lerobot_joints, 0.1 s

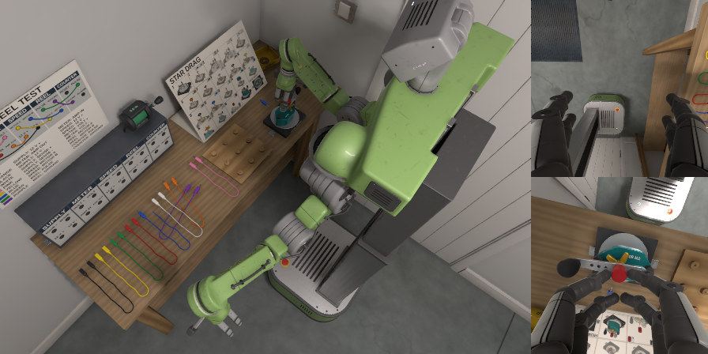R joints 3 -10 51 74 117 152 10, 481 -214 126, 1 0 -100, -23 97 0, 22, tips 18 -19 147, 18 19 147, -18 8 143, -18 -8 143. L joints 80 -20 64 72 111 158 -149, 151 567 152, 1 -1 -100, 100 0 1, 126, tips 18 74 147, 18 -74 147, -18 -74 147, -18 74 147. Torso joints 787. Base. Camera -26 639 1309, 26 -39 -88, -79 -62 4
{"right_j1.pos": 2.7, "right_j2.pos": -10.3, "right_j3.pos": 50.7, "right_j4.pos": 74.3, "right_j5.pos": 116.9, "right_j6.pos": 151.9, "right_j7.pos": 10.4, "right_grip.pos": 17, "right_thumb_x.pos": 18.0, "right_thumb_y.pos": -19.1, "right_thumb_z.pos": 146.6, "right_index_x.pos": 18.4, "right_index_y.pos": 18.7, "right_index_z.pos": 146.7, "right_middle_x.pos": -18.4, "right_middle_y.pos": 8.1, "right_middle_z.pos": 142.9, "right_ring_x.pos": -18.4, "right_ring_y.pos": -8.2, "right_ring_z.pos": 142.8, "left_j1.pos": 79.7, "left_j2.pos": -19.8, "left_j3.pos": 64.4, "left_j4.pos": 71.9, "left_j5.pos": 111.5, "left_j6.pos": 158.5, "left_j7.pos": -148.5, "left_grip.pos": 100, "left_thumb_x.pos": 18.4, "left_thumb_y.pos": 74.0, "left_thumb_z.pos": 146.6, "left_index_x.pos": 18.4, "left_index_y.pos": -74.1, "left_index_z.pos": 146.5, "left_middle_x.pos": -18.4, "left_middle_y.pos": -74.1, "left_middle_z.pos": 146.5, "left_ring_x.pos": -18.4, "left_ring_y.pos": 74.1, "left_ring_z.pos": 146.5, "t1.pos": 787.2, "forward.pos": 0.0, "left.pos": 0.0, "turn_left.pos": 0.0}

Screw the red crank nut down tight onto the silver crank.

{"right_j1.pos": 1.6, "right_j2.pos": -14.1, "right_j3.pos": 57.0, "right_j4.pos": 70.1, "right_j5.pos": 119.9, "right_j6.pos": 148.4, "right_j7.pos": -15.5, "right_grip.pos": 22, "right_thumb_x.pos": 18.0, "right_thumb_y.pos": -22.2, "right_thumb_z.pos": 146.5, "right_index_x.pos": 18.4, "right_index_y.pos": 21.7, "right_index_z.pos": 146.0, "right_middle_x.pos": -18.4, "right_middle_y.pos": 18.2, "right_middle_z.pos": 145.4, "right_ring_x.pos": -18.4, "right_ring_y.pos": -18.4, "right_ring_z.pos": 145.3, "left_j1.pos": 79.7, "left_j2.pos": -19.9, "left_j3.pos": 64.4, "left_j4.pos": 71.9, "left_j5.pos": 111.5, "left_j6.pos": 158.5, "left_j7.pos": -148.5, "left_grip.pos": 100, "left_thumb_x.pos": 18.4, "left_thumb_y.pos": 74.0, "left_thumb_z.pos": 146.6, "left_index_x.pos": 18.4, "left_index_y.pos": -74.1, "left_index_z.pos": 146.5, "left_middle_x.pos": -18.4, "left_middle_y.pos": -74.1, "left_middle_z.pos": 146.5, "left_ring_x.pos": -18.4, "left_ring_y.pos": 74.1, "left_ring_z.pos": 146.5, "t1.pos": 787.2, "forward.pos": 0.0, "left.pos": 0.0, "turn_left.pos": 0.0}
